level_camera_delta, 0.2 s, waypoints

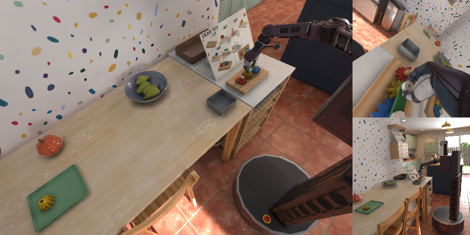R 360 709 844, -1 100 0, -84 -1 -54, 22, tips 14 22 105, 20 56 105, 5 57 105, -8 35 48, -18 35 44. Base. Camera 809, -9 81 59, 99 11 0

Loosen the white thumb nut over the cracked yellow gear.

R500500500500494499503t500498500i500503500m499502500r500499499l500500498 B500500500
